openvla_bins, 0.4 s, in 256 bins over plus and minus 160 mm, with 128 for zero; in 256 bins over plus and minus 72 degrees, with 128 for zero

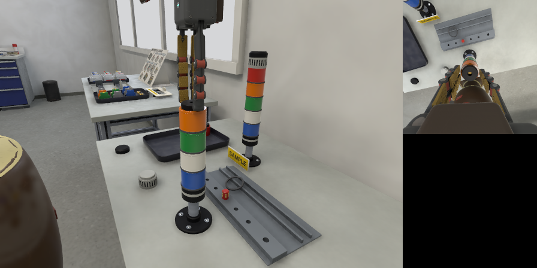R -14 -74 435, -1 92 38, 29 37 -88, 52. Camera 405, 1 -92 -39

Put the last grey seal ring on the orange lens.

132 111 127 129 128 127 100
